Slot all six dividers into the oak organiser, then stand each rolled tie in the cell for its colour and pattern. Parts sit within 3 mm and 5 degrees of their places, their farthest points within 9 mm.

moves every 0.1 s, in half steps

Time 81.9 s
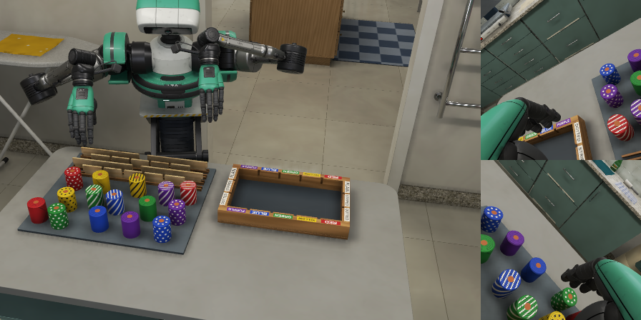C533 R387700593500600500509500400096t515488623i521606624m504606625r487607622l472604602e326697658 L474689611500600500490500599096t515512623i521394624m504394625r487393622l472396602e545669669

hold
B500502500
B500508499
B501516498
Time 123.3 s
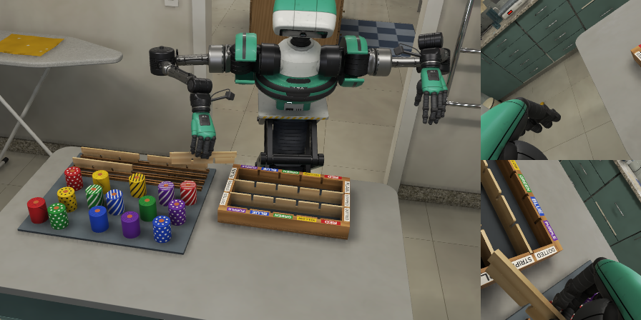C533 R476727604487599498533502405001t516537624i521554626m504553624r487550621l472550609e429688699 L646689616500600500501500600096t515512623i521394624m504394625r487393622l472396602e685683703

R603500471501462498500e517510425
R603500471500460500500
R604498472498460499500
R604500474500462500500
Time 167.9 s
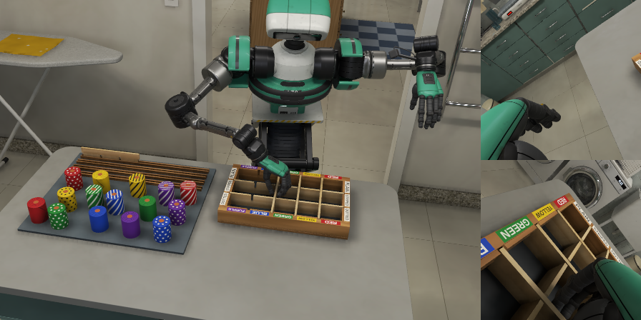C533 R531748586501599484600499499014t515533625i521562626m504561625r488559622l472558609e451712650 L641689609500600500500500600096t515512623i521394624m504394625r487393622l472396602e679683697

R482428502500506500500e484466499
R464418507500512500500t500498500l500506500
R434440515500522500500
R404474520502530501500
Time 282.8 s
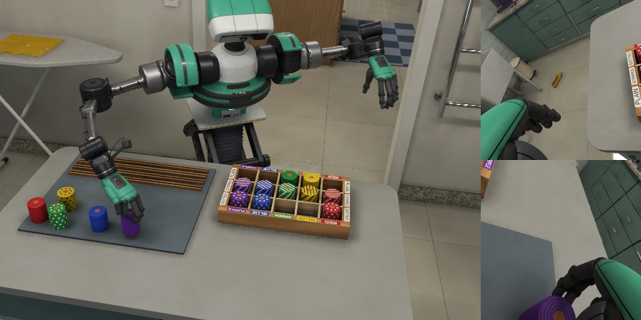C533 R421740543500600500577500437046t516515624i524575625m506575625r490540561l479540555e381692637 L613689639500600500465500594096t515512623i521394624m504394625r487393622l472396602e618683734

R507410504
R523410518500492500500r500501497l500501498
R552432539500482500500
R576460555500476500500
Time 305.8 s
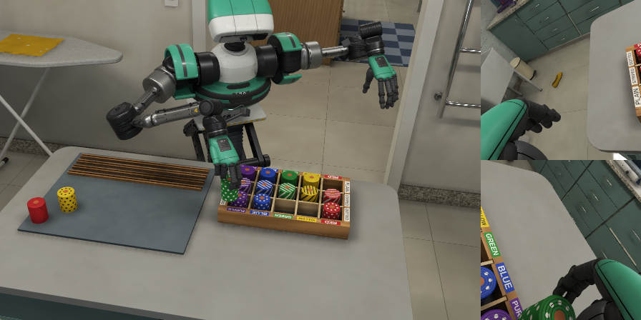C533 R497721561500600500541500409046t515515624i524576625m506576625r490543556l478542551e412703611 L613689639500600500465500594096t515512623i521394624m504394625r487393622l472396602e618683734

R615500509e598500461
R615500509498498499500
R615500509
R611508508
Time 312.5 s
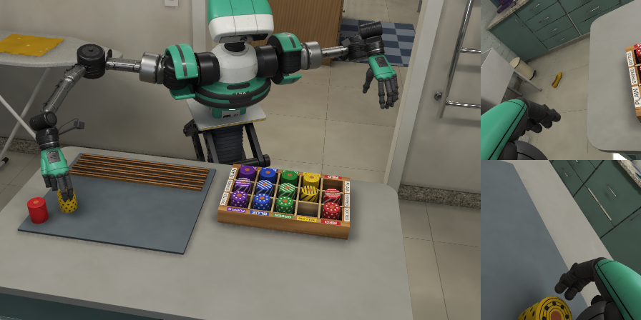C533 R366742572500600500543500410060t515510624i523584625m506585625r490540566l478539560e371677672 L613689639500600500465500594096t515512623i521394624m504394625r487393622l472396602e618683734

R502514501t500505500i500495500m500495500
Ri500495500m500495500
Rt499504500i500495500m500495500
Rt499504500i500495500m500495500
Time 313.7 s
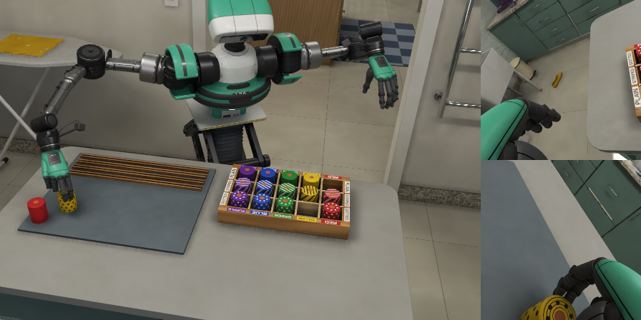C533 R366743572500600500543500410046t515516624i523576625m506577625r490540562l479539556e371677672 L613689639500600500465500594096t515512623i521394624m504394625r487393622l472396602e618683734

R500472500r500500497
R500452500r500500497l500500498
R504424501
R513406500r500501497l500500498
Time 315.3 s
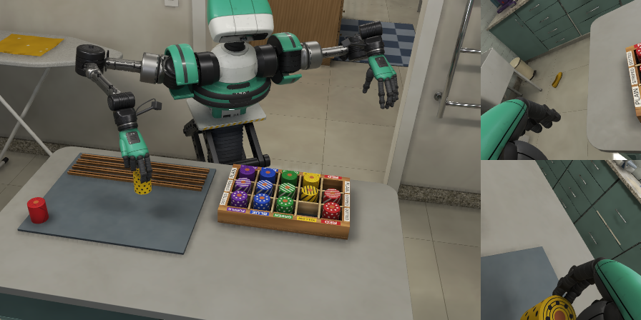C533 R431722569500600500543500410045t515516624i524576625m506577625r490542556l478541551e373672662 L613689639500600500465500594096t515512623i521394624m504394625r487393622l472396602e618683734

R612498494
R610498493
R610500493
R612500494
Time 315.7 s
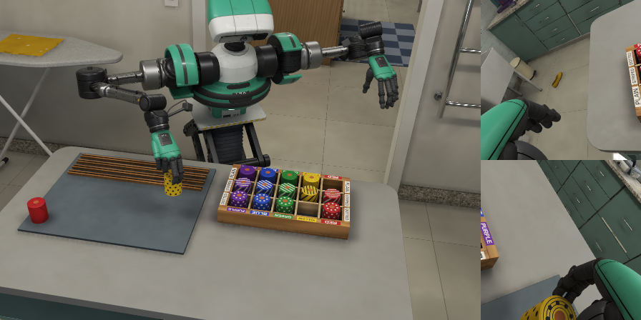C533 R454721567500600500543500410045t515516624i524576625m506577625r490542556l478541551e377684645 L613689639500600500465500594096t515512623i521394624m504394625r487393622l472396602e618683734

R612500494
R612498494e574570407
R612498494e582554414
R614498494e590542421
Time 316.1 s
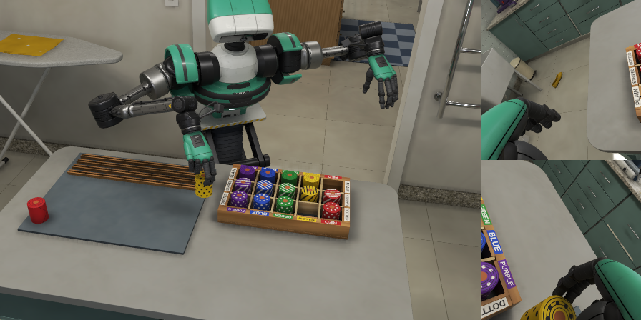C533 R478721566500600500543500410045t515516624i524576625m506577625r490542556l478541551e392699625 L613689639500600500465500594096t515512623i521394624m504394625r487393622l472396602e618683734

R614500494
R612498494
R611498495
R611498495
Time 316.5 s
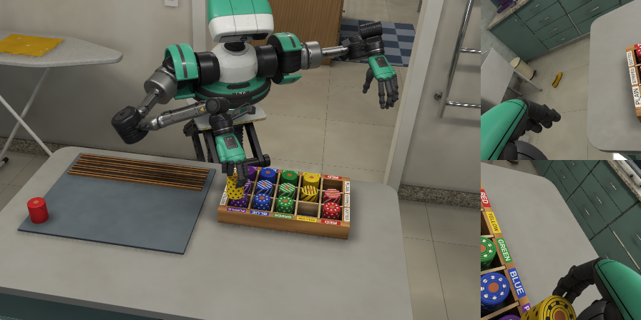C533 R502721564500600501543500410045t515516624i524576625m506577625r490542556l478541551e413705611 L613689639500600500465500594096t515512623i521394624m504394625r487393622l472396602e618683734

R611498495
R611500495
R612500494e601488477
R610500493
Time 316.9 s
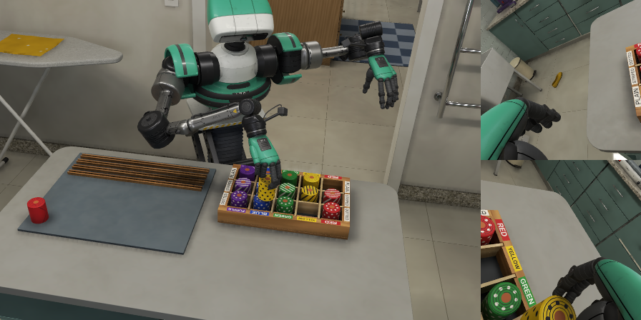C533 R526721563500600501543501410045t515516624i524576625m506577625r490542556l478541551e435705605 L613689639500600500465500594096t515512623i521394624m504394625r487393622l472396602e618683734

R610498493
R609500495
R608510494
R597522495
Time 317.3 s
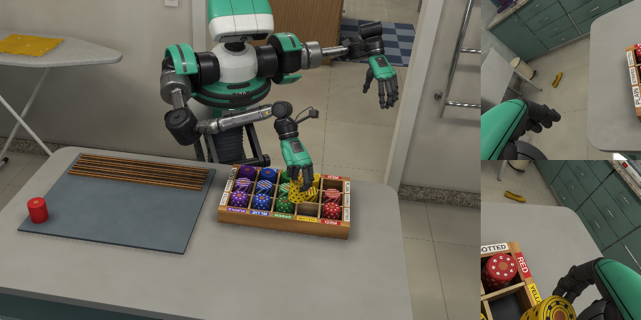C533 R549723562500600501543501410045t515516624i524576625m506577625r490542556l478541551e457702605 L613689639500600500465500594096t515512623i521394624m504394625r487393622l472396602e618683734

R563536496
R528542497
R505530497
hold
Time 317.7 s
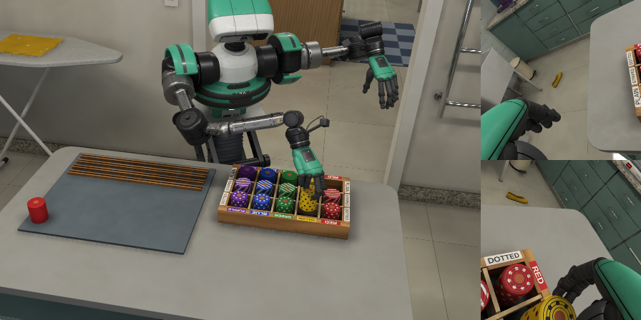C533 R555730561500600500543500410045t515516624i524576625m506577625r490542556l478541551e465703607 L613689639500600500465500594096t515512623i521394624m504394625r487393622l472396602e618683734

R498500499
hold
R500504500
R500520500501500498500
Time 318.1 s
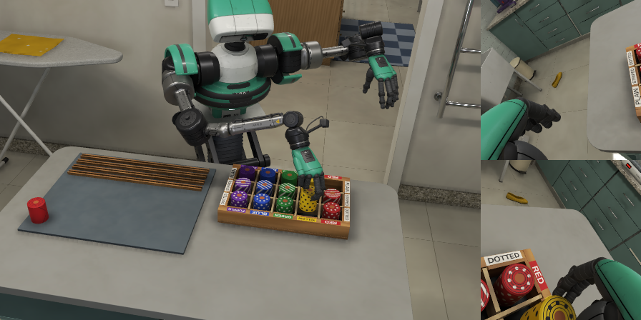C533 R555730561501600500543500410045t515516624i524576625m506577625r490542556l478541551e465704607 L613689639500600500465500594096t515512623i521394624m504394625r487393622l472396602e618683734

R500536500e492514499
R500550500501500498500e491518501
R500552500
R500544500
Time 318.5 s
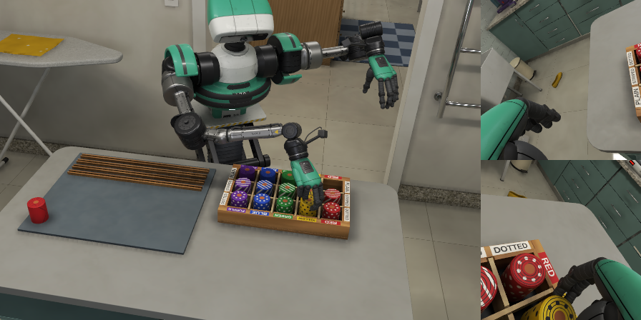C533 R555741561502600501543500410045t515516624i524576625m506577625r490542556l478541551e463707608 L613689639500600500465500594096t515512623i521394624m504394625r487393622l472396602e618683734

R499532502
R498514499
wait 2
Rt500510498i500495499m500495499
R500500500t500503500i500498500m500498500
Rt500499500i500501500m500501500
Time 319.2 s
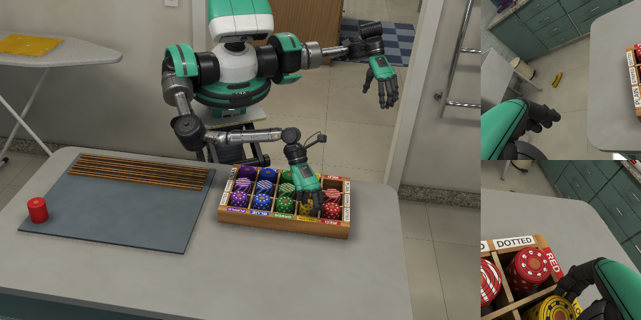C533 R555743561502600501543500410047t515515624i524576625m506577625r490542556l478541551e463709608 L613689639500600500465500594096t515512623i521394624m504394625r487393622l472396602e618683734

Rt500499500i500502500
Rt500499500i500502500m500502500
R500496500t500498500i500503500m500503500
R498476499t500495500i500506500m500506500r500499501l500499501
R489454501t500490500i500511500m500510500r500497503l501497503
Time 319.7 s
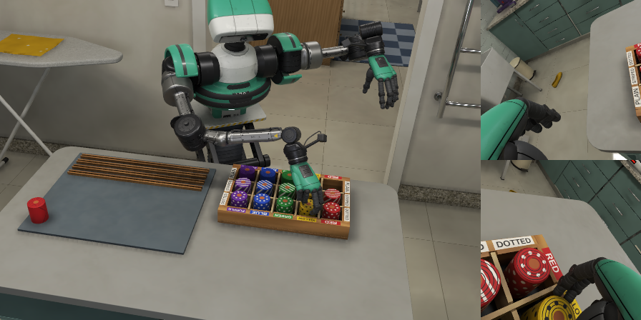C533 R555742561502600501543500410053t515512624i524580625m506581625r490542556l478541551e463709608 L613689639500600500465500594096t515512623i521394624m504394625r487393622l472396602e618683734

R458448500500504500500t500492500m500509500r500498506l501498505
R424456500500506500500
R397474499500508500500l500500503e410502486
R385490497500510500500r500500502
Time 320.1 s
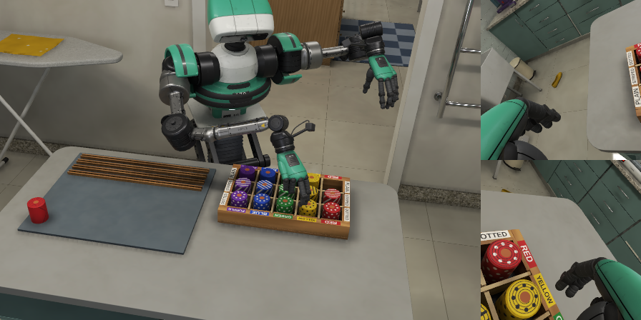C533 R541733561502600500540499408070t515504624i524589625m506589625r490540562l479539556e451708605 L613689639500600500465500594096t515512623i521394624m504394625r487393622l472396602e618683734

R382500498502510501500r500500502l500500502
R382500500502510501500r500500502
R382500500501510503500r500500502
R382500500501510503500r500500502l501500502e399496523
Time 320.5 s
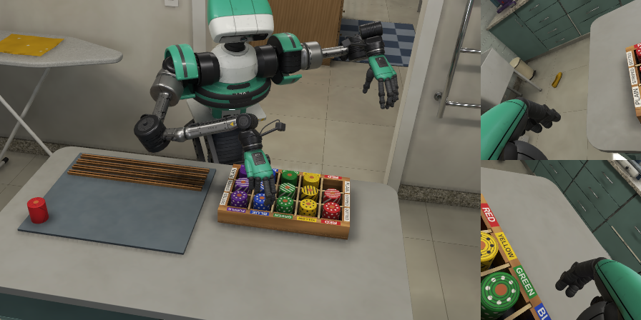C533 R517733560502600500533499405070t515504624i524589625m506589625r490540564l478539558e429710607 L613689639500600500465500594096t515512623i521394624m504394625r487393622l472396602e618683734

R382500498502510501500r500500502e399490529
R382502498502510501500e401486536
R382502498502510501500
R384500499502510501500
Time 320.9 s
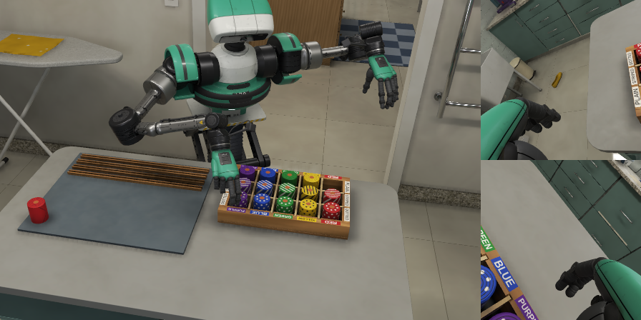C533 R492733560502600500526499403070t515504624i524589625m506589625r490540566l479539559e408707615 L613689639500600500465500594096t515512623i521394624m504394625r487393622l472396602e618683734

R384500499501510503500
R382500498501510503500
R384500499500508500500
R384500501500508500500
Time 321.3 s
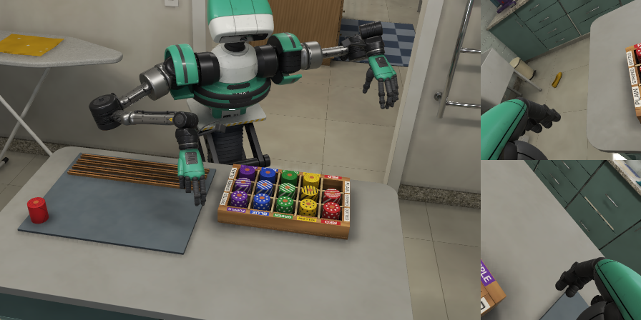C533 R470733560501600500520500402070t515504624i524589625m506589625r490540566l479539559e390700628 L613689639500600500465500594096t515512623i521394624m504394625r487393622l472396602e618683734

R384498501502510501500
R384498499502510501500
R385500497500510500500
R383500496499510502500
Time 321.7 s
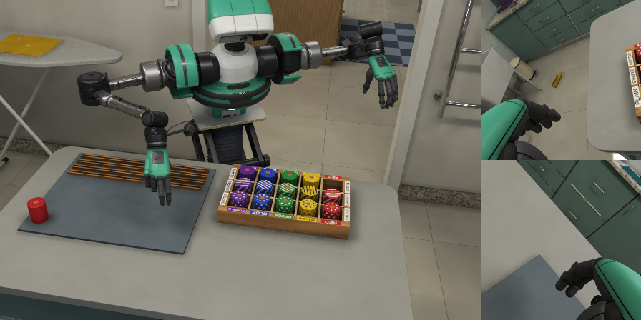C533 R443733559501600500512500401070t515504624i524589625m506589625r490540566l479539559e378686644 L613689639500600500465500594096t515512623i521394624m504394625r487393622l472396602e618683734

R382500498499510502500e478440566
R384500499500510500500
R384498499500510500500
R384500501502510501500
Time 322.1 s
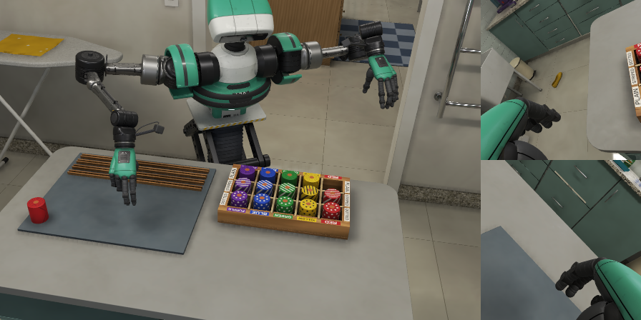C533 R421733559501600500506500400070t515504624i524589625m506589625r490540566l479539559e374674657 L613689639500600500465500594096t515512623i521394624m504394625r487393622l472396602e618683734

R384500499500510500500
R384500499500510500500
R384500499499510502500
R384500499499510502500
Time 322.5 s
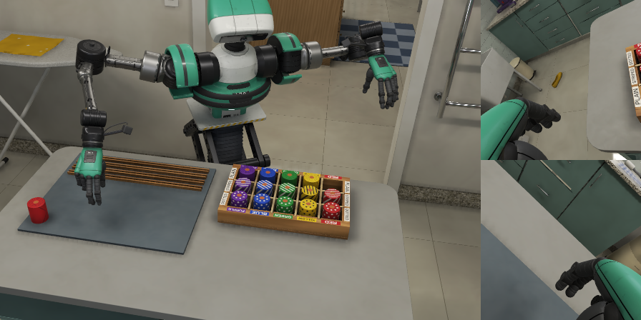C533 R396733559501600500499500400070t515504624i524589625m506589625r490540566l479539559e374669664 L613689639500600500465500594096t515512623i521394624m504394625r487393622l472396602e618683734

R384500499500510500500
R384500499500510500500
R384500499499510502500
R387498498499510502500
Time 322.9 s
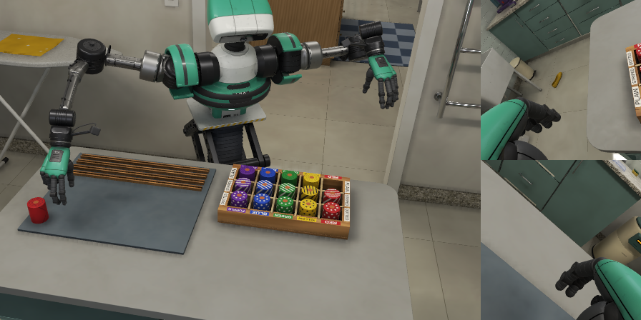C533 R369733559501600500490500400070t515504624i524589625m506589625r490540566l479539559e373670666 L613689639500600500465500594096t515512623i521394624m504394625r487393622l472396602e618683734

R391500497502510501500
R401504498502508501500
R429518499499506502500
R458530500499504502500
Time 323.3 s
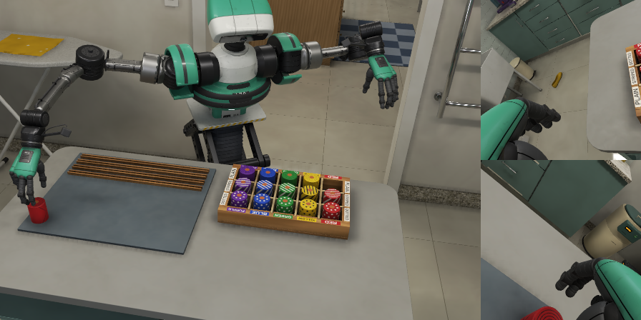C533 R350734558501600500485501401070t515504624i524589625m506589625r490540566l479539559e373674662 L613689639500600500465500594096t515512623i521394624m504394625r487393622l472396602e618683734

R483522501
R496506501
hold
hold
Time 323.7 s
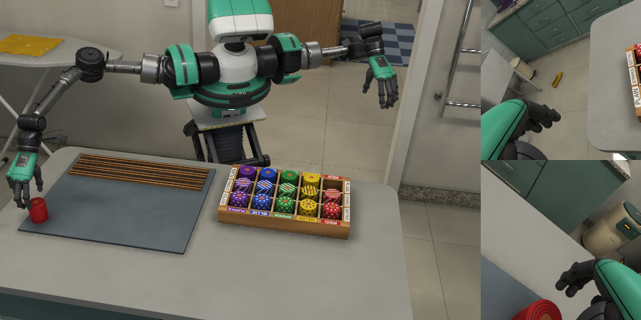C533 R346738558500600500484500401070t515504624i524589625m506589625r490540566l479539559e373675661 L613689639500600500465500594096t515512623i521394624m504394625r487393622l472396602e618683734

R504514501t500503500i500497500m500497500
R508528503t500506500i500495500m500495500
R508530503
R504524501t500505500i500495500m500495500
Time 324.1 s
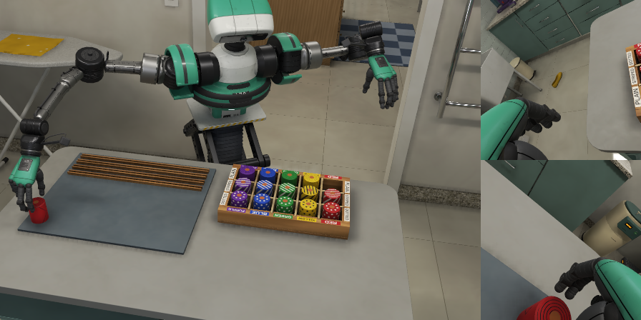C533 R347742559500600500484500401062t515508624i524585625m506585625r490540566l479539559e373675661 L613689639500600500465500594096t515512623i521394624m504394625r487393622l472396602e618683734

Rt500505500i500495500m500495500
R500504500t500505500i500495500m500495500
Rt500504500i500495500m500495500
Rt500504500i500495500m500495500
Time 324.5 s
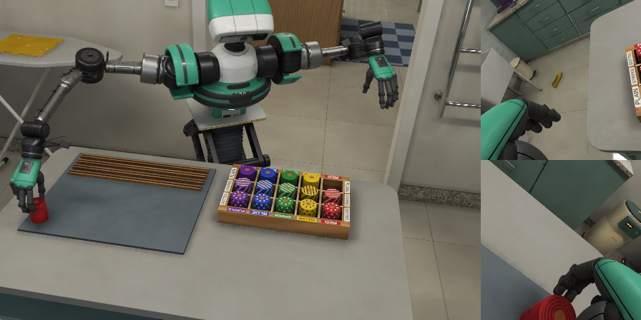C533 R347744558500600500484500401051t515514624i524579625m506580625r490540566l479539559e373676661 L613689639500600500465500594096t515512623i521394624m504394625r487393622l472396602e618683734

Rt500504500i500495500m500495500
Rt500499500i500498500m500498500
Rt500505500
Rt501510499i499497499m500497499r500500497l500500498
Rt501515498i499495499m500495498
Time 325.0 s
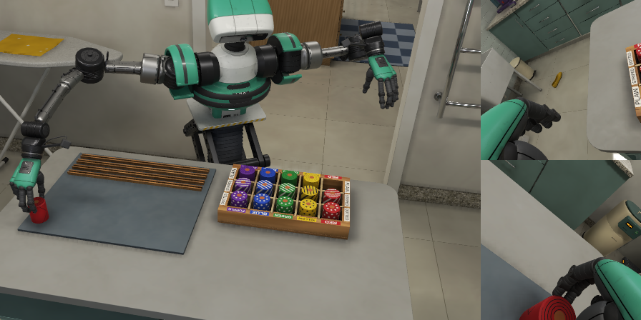C533 R347744558500600500484500401047t515515624i524577625m506577626r490540565l479539559e373676661 L613689639500600500465500594096t515512623i521394624m504394625r487393622l472396602e618683734

Rt501513498i499494499r500500497l501500497
R500496500t501513498i499492499m500493498r500500497l501501497
R500490500r500500497
R499472502r500500497l500500498
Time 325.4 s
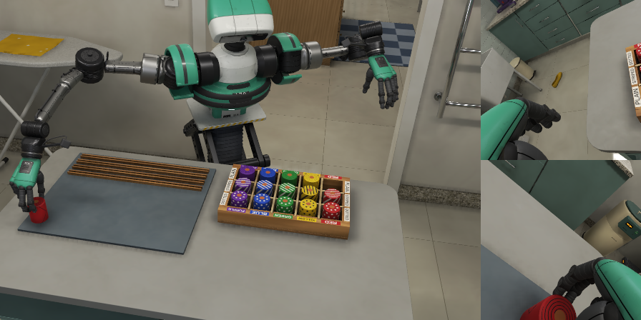C533 R347743558500600500484500401046t515516624i524577625m506577625r490540561l479540555e373676661 L613689639500600500465500594096t515512623i521394624m504394625r487393622l472396602e618683734

R500452500m500493499r500500497l500500498
R504424499
R514408503t500513498r500501497l500501498
R545418509500496500500e499484527
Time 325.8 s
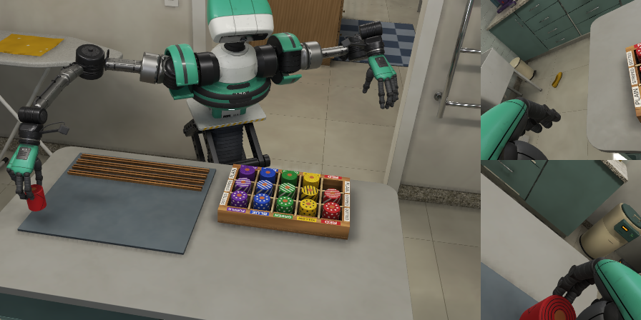C533 R349729559500600500484500401046t515516624i524576625m506577625r490540558l479540553e373673663 L613689639500600500465500594096t515512623i521394624m504394625r487393622l472396602e618683734

R578446512500492500500e500482532
R599472514500490500500i500493499r499501499l500501499
R606490517500490500500
R611500516501488498500
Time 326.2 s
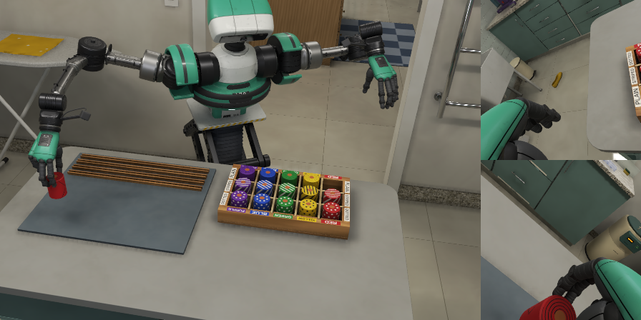C533 R365721561499600500489500401046t515516624i524576625m506577625r490541557l478541552e373668670 L613689639500600500465500594096t515512623i521394624m504394625r487393622l472396602e618683734

R611500516501488498500r500501499l500501499
R611500516501488498500
R611498516501490498500
R611500514501490498500
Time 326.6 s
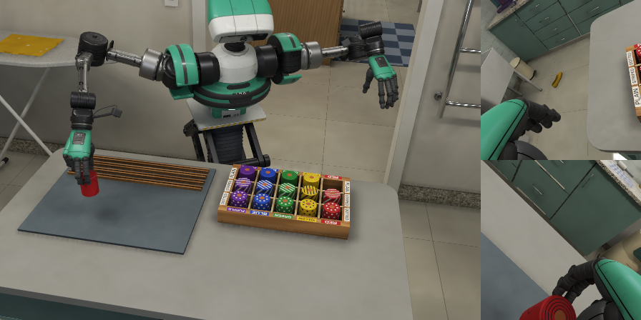C533 R391722565500600500498500400046t515516624i524576625m506577625r490542556l478542551e374665672 L613689639500600500465500594096t515512623i521394624m504394625r487393622l472396602e618683734

R609498514500488500500
R609498509500488500500
R610500506501490498500
R611500502501490498500
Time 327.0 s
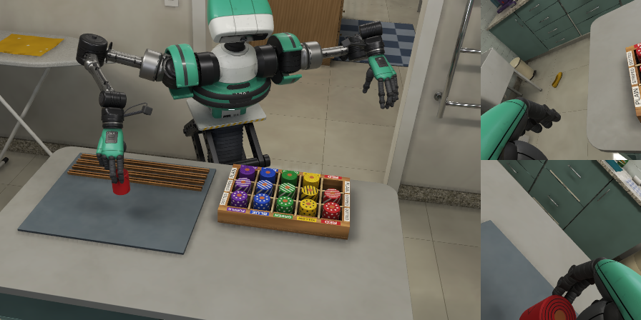C533 R414721567500600500506500400046t515516624i524576625m506577625r490542556l478542551e374666667 L613689639500600500465500594096t515512623i521394624m504394625r487393622l472396602e618683734

R611500502500488500500
R609498501500488500500
R612498500501490498500
R612500500501490498500
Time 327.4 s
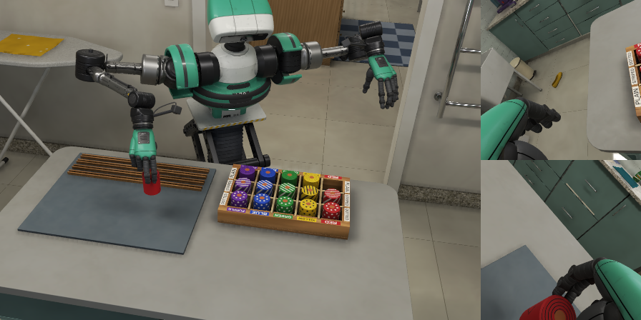C533 R438721567500600500514500401046t515516624i524576625m506577625r490542556l478542551e375675653 L613689639500600500465500594096t515512623i521394624m504394625r487393622l472396602e618683734

R611500502500490500500
R611498504500488500500
R610498506498488499500e562590411
R609500514498488499500e572568419
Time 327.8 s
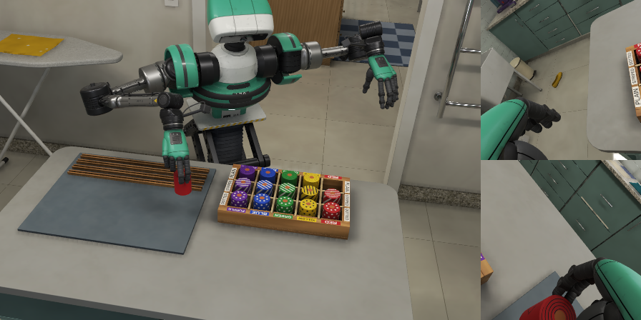C533 R461722568500600500522500402046t515516624i524576625m506577625r490542556l478542551e385696633 L613689639500600500465500594096t515512623i521394624m504394625r487393622l472396602e618683734

R611498523500490500500e576556424
R609500528500490500500
R608498530500488500500t502513498i499493499r500501500
R607498532500488500500
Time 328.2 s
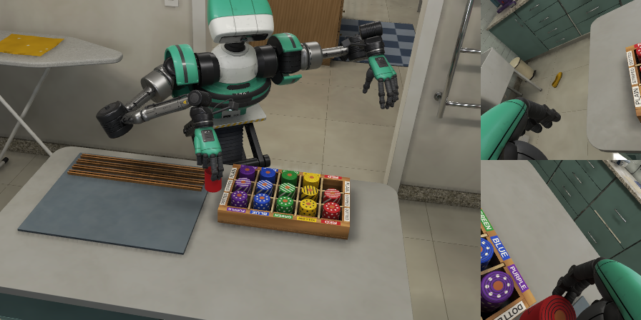C533 R484721573500600500529500404046t515516624i524576625m506577625r490542556l478542551e401707619 L613689639500600500465500594096t515512623i521394624m504394625r487393622l472396602e618683734

R607498534501490498500
R605500533501490498500
R605500532500488500500
R605498532498488499500
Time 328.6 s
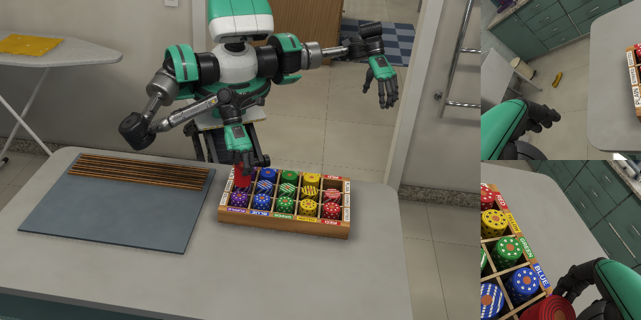C533 R507722580500600501537501407046t516516624i524576625m506577625r490543556l478542551e421711610 L613689639500600500465500594096t515512623i521394624m504394625r487393622l472396602e618683734

R608498530498490499500e594496477
R607498526500490500500e595490481
R609498522501488498500e595490488
R607500520501488498500e593492493
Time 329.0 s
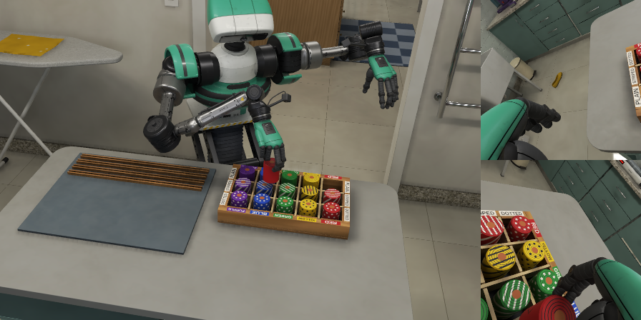C533 R530721586500600500544501410046t516516624i524576625m506577625r490543556l478542551e442709606 L613689639500600500465500594096t515512623i521394624m504394625r487393622l472396602e618683734

R608500518499490497500e593486500
R611500516499490497500e591480506
R611498516499488497500e584462507
R609498516498488499500e583460511
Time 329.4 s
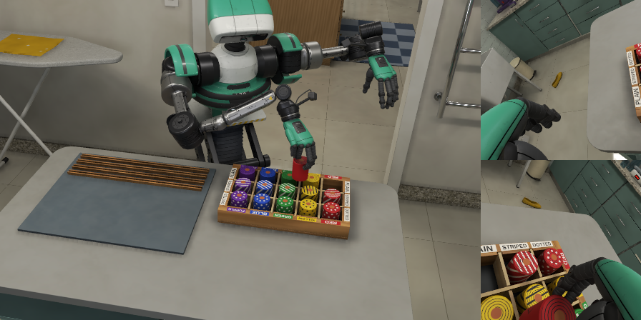C533 R553722589500600500551500414046t516516624i524576625m506577625r490543556l478542551e461704606 L613689639500600500465500594096t515512623i521394624m504394625r487393622l472396602e618683734

R607500515501490498500e586468521
R604512516501490498500t500514498e583480528
R595520513499490497500e569470528
R563536509e537474515
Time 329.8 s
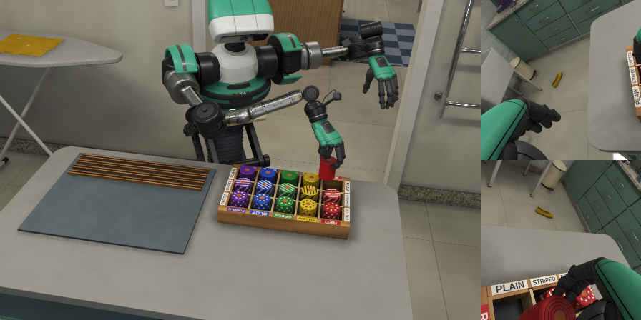C533 R575724593499600500557501418046t515516624i524576625m506577625r490543556l478542551e479698612 L613689639500600500465500594096t515512623i521394624m504394625r487393622l472396602e618683734

R528540503e509486503
R504530499e496500499
hold
hold
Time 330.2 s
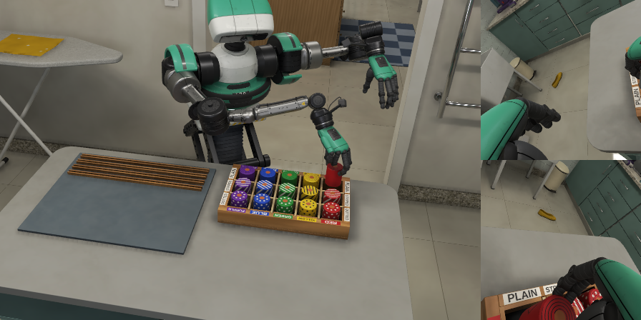C533 R579730593500600500558500419046t515516624i524576625m506577625r490543556l478542551e480696612 L613689639500600500465500594096t515512623i521394624m504394625r487393622l472396602e618683734

R500500500
R500502500
R502518501e501496498
R502538501499500502500e499492497
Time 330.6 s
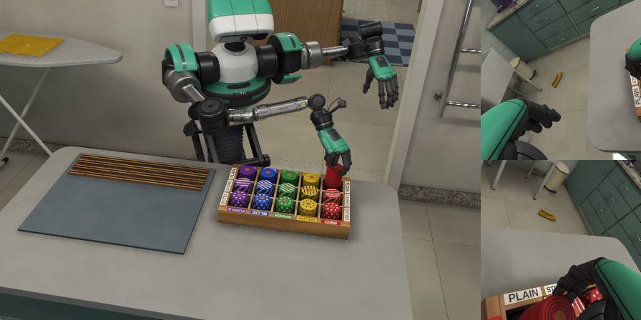C533 R579731593500600500558500419046t515516624i524576625m506577625r490543556l478542551e480696612 L613689639500600500465500594096t515512623i521394624m504394625r487393622l472396602e618683734

R502550501e499490497
R500552500e497498497
R498544499e496506499
R498532499
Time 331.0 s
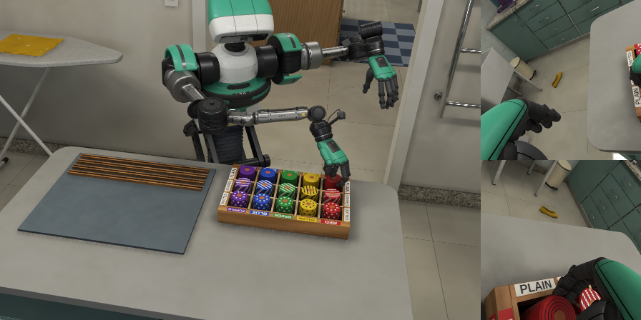C533 R579741593499600500558500419046t515516624i524576625m506577625r490543556l478542551e479696612 L613689639500600500465500594096t515512623i521394624m504394625r487393622l472396602e618683734

R500514500
hold
R499502502
hold
Rt500510499i499495500m500495499
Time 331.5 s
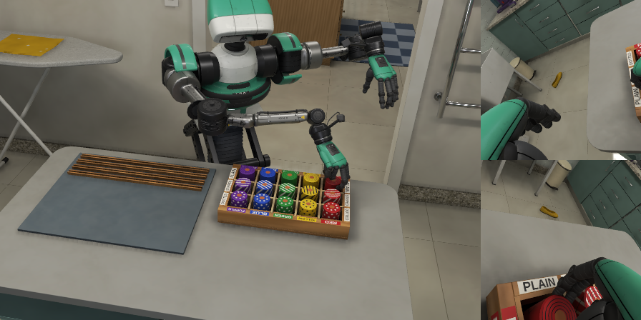C533 R579744593499600499558500419046t515516624i524576625m506577625r490543556l478542551e479696612 L613689639500600500465500594096t515512623i521394624m504394625r487393622l472396602e618683734

Rt500503500i500498500m500498500
R500500500t500499500i500501500m500501500
Rt500499500i500501500m500501500
Rt500498500i500502500m500502500
Rt500498500i500503500m500502500
R499494502t500494500i500506500m500506500r500499501l500499501
R499478502t500490500i500511500m500510500r500500503l500500503
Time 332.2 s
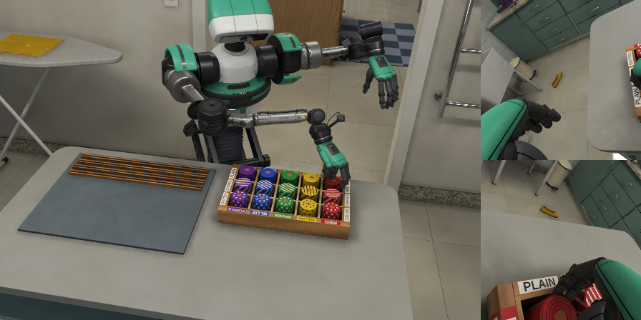C533 R579743594499600500558500419056t514511624i524582625m506582625r490542556l478542551e479696612 L613689639500600500465500594096t515512623i521394624m504394625r487393622l472396602e618683734

R500458500t500492500r500499504l500499504e499468496
R498432499r500500505l501498506e501446496
R498410499r500498506e501438498
R500400500t501500500r500500503l500499502e503430503
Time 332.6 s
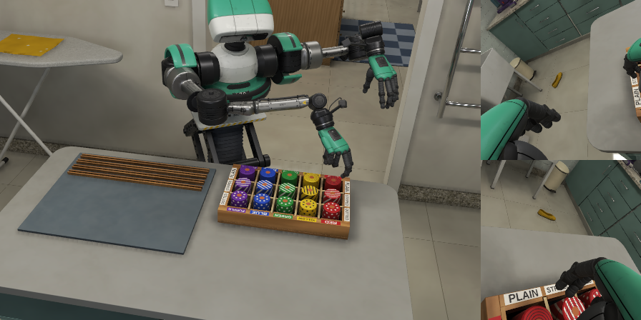C533 R579728593500600500558500418070t514504624i524589625m506589625r490541563l478540557e479687611 L613689639500600500465500594096t515512623i521394624m504394625r487393622l472396602e618683734

R500406500r500500502l500500502e504434506
R500420500r500500502e504442508
R500444500r500499503e499454508
R500470500r500499501
